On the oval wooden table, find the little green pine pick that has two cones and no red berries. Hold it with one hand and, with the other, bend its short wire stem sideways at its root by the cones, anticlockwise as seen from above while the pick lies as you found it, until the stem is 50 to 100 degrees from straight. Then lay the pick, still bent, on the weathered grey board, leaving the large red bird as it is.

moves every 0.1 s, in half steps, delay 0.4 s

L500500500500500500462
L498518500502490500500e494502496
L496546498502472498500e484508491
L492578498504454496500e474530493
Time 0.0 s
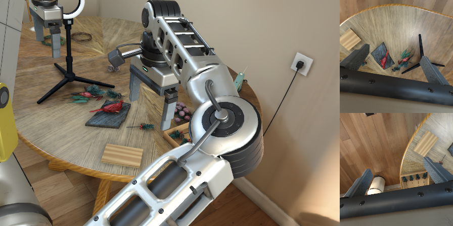C535 R503600393500600500438500578110e527557326 L427603461500600500438500578110e366566427

L490602498506444496500e470540493
L494612502506438496500e476540497
L500614508504436494500
L517606525504436492500
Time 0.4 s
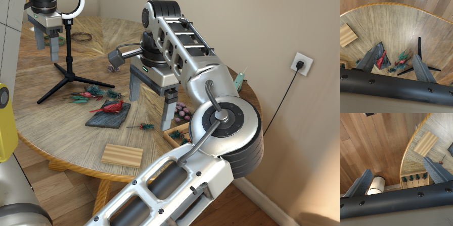C535 R503600393500600500438500578110e527557326 L426610461501600501427500569072e365567426

L534592546506436494500
L545568558504444494500
L543542556502452492500e548664540
L540524552502458494500e559634527
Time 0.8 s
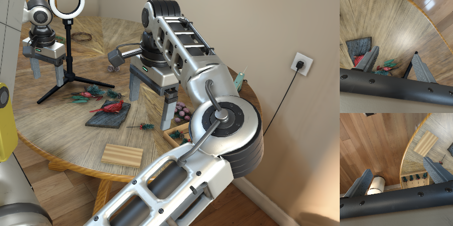C535 R503600393500600500438500578110e527557326 L426634463503600506404502529072e360575425

L547516558504458494500e575598525
L561514571504450492500e595578526
L572514583504440490500e611556527
L578510589504438490500
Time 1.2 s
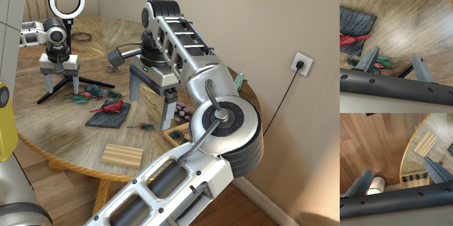C535 R503600393500600500438500578110e527557326 L435647474506599509401507489072e367600434

L576508591503438488500
L574506587503440488500
L568504581501442488500
L557502569501448488500
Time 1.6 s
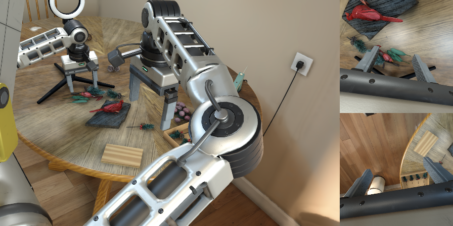C535 R503600393500600500438500578110e527557326 L449650490507599514413513452072e387618440

L545502554501458488500
L525502531504476494500
L507500512502492498500
hold
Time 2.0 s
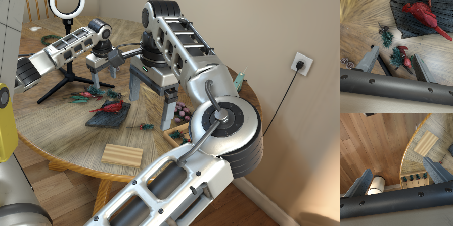C535 R503600393500600500438500578110e527557326 L464652508509598517443519420072e413617443

hold
L502534504500500500488
L504566508
L504574508500498500500
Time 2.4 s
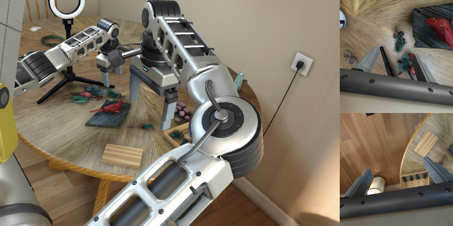C535 R503600393500600500438500578110e527557326 L469652513510598520457522413072e425611443

L502562508
L502544506
L502530502
L500514500
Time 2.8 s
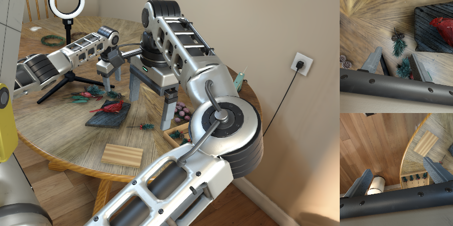C535 R503600393500600500438500578110e527558326 L469661514510598520457522413060e426612442

L500504500
hold
L500500500500500500460
L500500500500500500460
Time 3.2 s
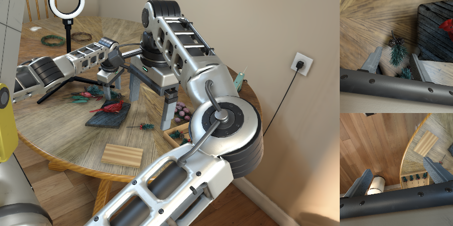C535 R503600393500600500438500578110e527558326 L469670515510597520457522412060e430613441

L500500500500500500460
L500500500500500500490
L500500500500500500490
L500500500500500500490
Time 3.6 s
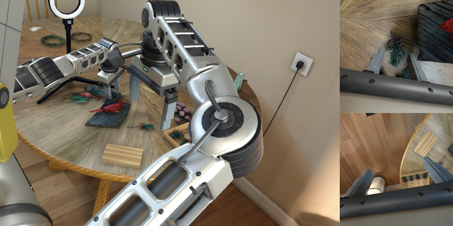C535 R503600393500600500438500578110e527558326 L469670515510597520457522412042e430613441

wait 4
R489518525512502505460 L500474498
R478540551525506511460 L498446494
R471558571535510516460 L495424486496506498500
R466568586541510520460 L495414476490512496500
R462572594543510522460e517554515 L494420452486516493500e456494510
R460572596543510522460e511556520 L491438428484518493500
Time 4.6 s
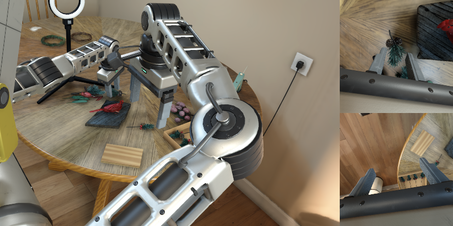C535 R502603396497600506439494579080e528558326 L470666515510597520457523412042e429614441

R460570594543510524463e509562520 L486466409484520493500
R462568594543510526500 L489486398484520491500
R462566594543510526500 L489498394483520489500e429538489
R460566594543510526500 L487502396483520489500e422518492
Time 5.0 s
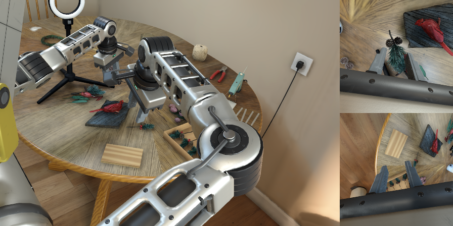C535 R493619417483591538449459576028e532572330 L468648505516598511449518416042e418614443

R460562594543508526500 L487506394483520489500e414500492
R462556592543506526500 L489510396483520489500e419494490
R468542580537506524500 L492508412483518489500e437494489
R475528561529504519500 L493504434488514491500e459500490
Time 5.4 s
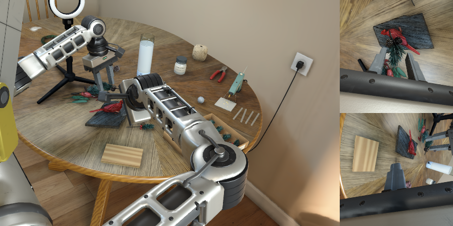C535 R486632435473574562463432564000e532583335 L466646486523597500439514422042e407621442

R488514535517504511500 L496502464492508494500e480502493
hold
R502502502502500500500
hold
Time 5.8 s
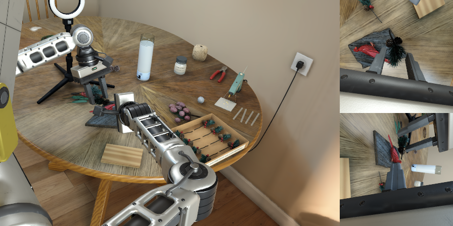C535 R478643453464548580480412543000e525602342 L464647466529595487430511429042e390620440

hold
R495506514
R489512527
R491512526 L500500500
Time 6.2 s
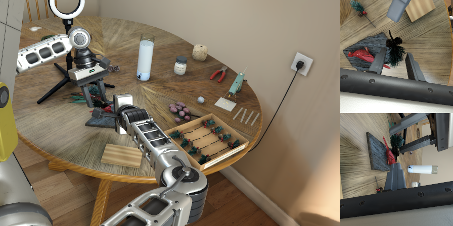C535 R477644456464542583483409539000e522607344 L463647463530594483429511431042e388621439

R501506520
R503504514
R499506512
R497506512
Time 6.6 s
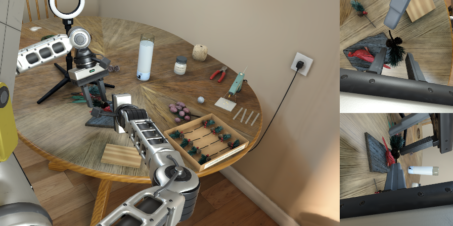C535 R476645459464542583483409539000e519609345 L463648463530594483429511431042e388621439

R494504510
hold
R496500502
hold
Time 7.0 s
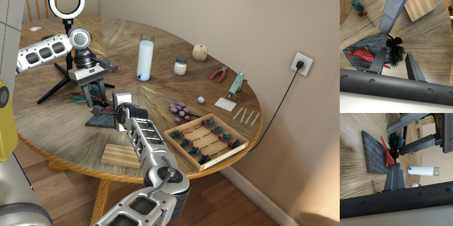C535 R476646462464542583483409539000e515612347 L463648463530594484429511431042e388621439

R498500500
hold
hold
R515492485
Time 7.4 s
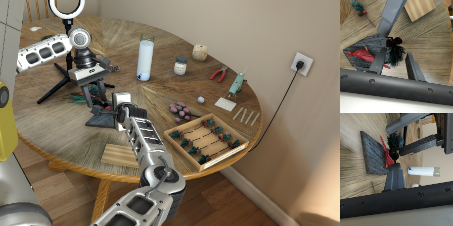C535 R475647463464542583483409539000e513613348 L463647463530594484429511431042e388621439

R530482467 L504502504504498500500
R545476444e576460456 L521508523518494509500
R547474428500500500540e583454442 L534516540533492517500
R552472418500500500540e581460432 L526538535541490520500
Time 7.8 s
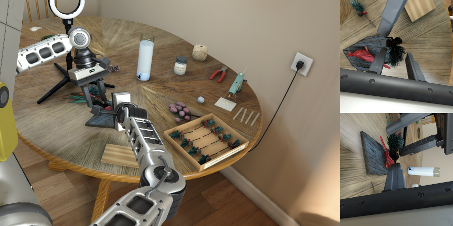C535 R475647463464542583483409539000e513613348 L463647463530594483429511431042e388621439

R550470416500500502540e573468427 L507556520541490518500
R545474424500500502540 L498542508527492511500
R537480438500500500540
R522486465500498500529 L500502500
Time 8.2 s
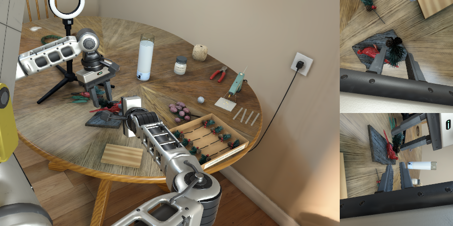C535 R485642450464542583483409539031e527605340 L468650469523597500431517430042e393622440

R507494488
hold
hold
R500500500 L500528500
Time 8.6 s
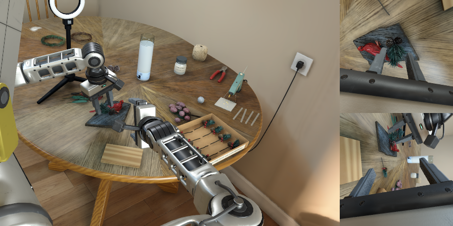C535 R494636435464542583483409538110e541600323 L468657470516597517432523430042e394623439

L500556500
L500552500
L500530500
L500512500
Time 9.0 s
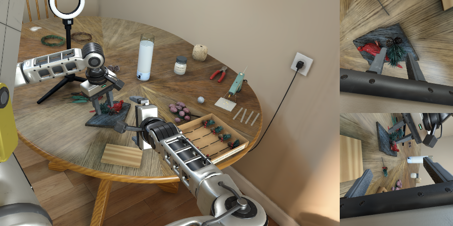C535 R494636434463542583483409538110e541599323 L468659470516597516433523430042e393624439

hold
hold
L500500500500500500513
hold
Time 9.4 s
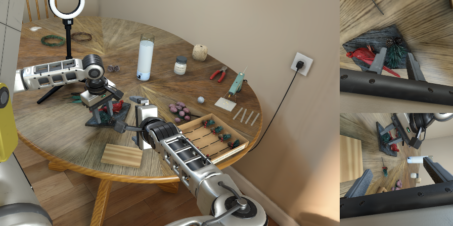C535 R494636434463542583483409538110e541599323 L468667470516597516433523430042e393626438

hold
hold
L500496500
L500476500
L500450500
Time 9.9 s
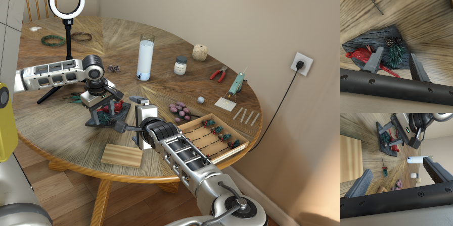C535 R494636435463542583483409538110e541600323 L468667470516597516433523430055e393627437

L500422500
L500406500500500500535
L500402500
L500412500e519462517
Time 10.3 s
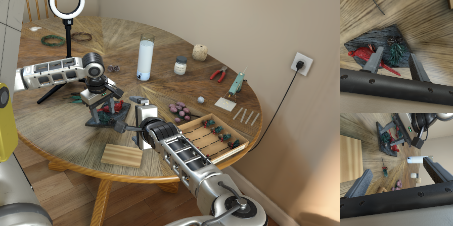C535 R494636435463542583483409538110e541600323 L468664470516597516433523430055e393626438

L500448500e509470512
L500482500
L500500500
hold
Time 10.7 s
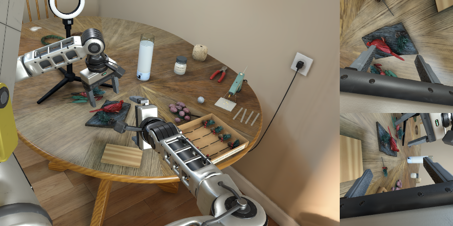C535 R494636435463542583483409538110e541600323 L468644470516597517432523430090e396621441

hold
hold
hold
hold
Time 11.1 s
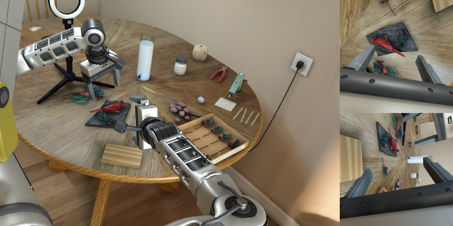C535 R494636435463542583483409538110e541599323 L468639470516597516433523430090e397617442

hold
hold
hold
hold
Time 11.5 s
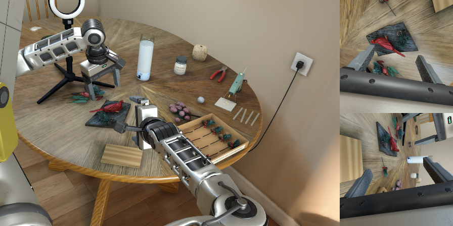C535 R494636435463542583483409538110e541600323 L468639470516597516433523430090e397617442

hold
hold
hold
hold
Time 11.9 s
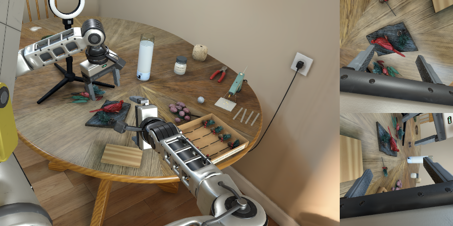C535 R494636435463542583483409538110e541600323 L468639470516597516433523430090e397617442

done
